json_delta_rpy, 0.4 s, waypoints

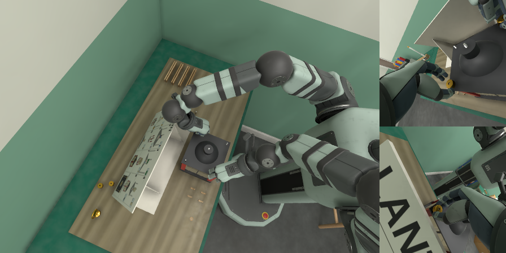R 497 -124 195, 1 0 -100, -100 -1 -1, 14, tips 13 26 105, 20 53 106, 5 53 105, -9 36 46. L 419 35 204, 6 3 -100, -93 -36 -7, 29, tips 13 -18 104, 20 -60 105, 6 -60 105, -8 -34 55. Base. Camera 572 147 880, -6 -38 -92, -100 -5 8

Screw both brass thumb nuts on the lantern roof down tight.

{"right": {"position": {"x": 0.5, "y": 0.5, "z": 0.3}, "rotation": {"roll": 0.0, "pitch": -0.1, "yaw": 0.0}, "grip": 0.01, "thumb": {"thumb_x": 0.1, "thumb_y": 14.0, "thumb_z": -4.2}, "index": {"index_x": -1.6, "index_y": -8.2, "index_z": -3.0}, "middle": {"middle_x": 0.7, "middle_y": -6.5, "middle_z": -2.7}, "ring": {"ring_x": 0.0, "ring_y": 0.0, "ring_z": -0.1}}, "left": {"position": {"x": 0.0, "y": -0.3, "z": -9.2}, "grip": 0.30, "thumb": {"thumb_x": 0.1, "thumb_y": -3.2, "thumb_z": -0.1}, "index": {"index_x": 0.0, "index_y": 3.1, "index_z": -0.2}, "middle": {"middle_x": 0.0, "middle_y": 2.9, "middle_z": -0.2}, "ring": {"ring_x": 0.0, "ring_y": 0.0, "ring_z": -1.1}}, "base": {"forward": -0.1, "left": 0.1, "turn_left": 0.0}}
